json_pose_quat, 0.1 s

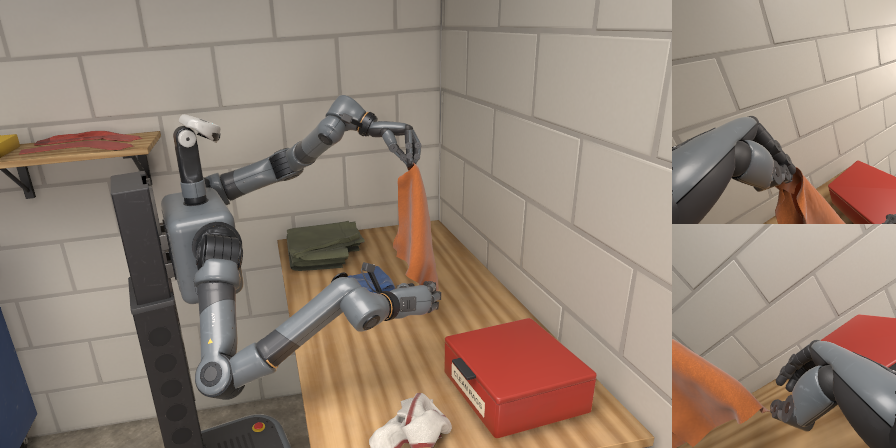R 499 -439 212, 54 78 -30, 82 -57 0, 21, tips 17 29 123, 25 66 124, 6 68 124, -14 67 121. L 567 -284 488, 17 -52 -84, -86 34 -38, 0, tips 14 -42 124, 23 -45 123, 6 -53 126, -13 -48 121. Base. Camera -80 -1425 844, 33 87 -37, 92 -38 -6
{"right": {"position": [0.499, -0.439, 0.212], "rotation": [0.275, -0.714, -0.372, -0.525], "gripper": 0.021, "thumb": [0.017, 0.029, 0.123], "index": [0.025, 0.066, 0.124], "middle": [0.006, 0.068, 0.124], "ring": [-0.014, 0.067, 0.121]}, "left": {"position": [0.567, -0.284, 0.488], "rotation": [0.069, 0.505, -0.815, 0.275], "gripper": 0.000, "thumb": [0.014, -0.042, 0.124], "index": [0.023, -0.045, 0.123], "middle": [0.006, -0.053, 0.126], "ring": [-0.013, -0.048, 0.121]}, "base": [0.000, 0.000, 0.000]}

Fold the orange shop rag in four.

{"right": {"position": [0.507, -0.425, 0.212], "rotation": [0.259, -0.728, -0.361, -0.523], "gripper": 0.019, "thumb": [0.017, 0.028, 0.123], "middle": [0.006, 0.067, 0.124], "ring": [-0.015, 0.067, 0.121]}, "left": {"position": [0.578, -0.273, 0.485], "rotation": [0.062, 0.544, -0.788, 0.283], "thumb": [0.023, -0.083, 0.100], "index": [0.022, -0.025, 0.112], "middle": [0.006, -0.038, 0.118], "ring": [-0.013, -0.047, 0.121]}}
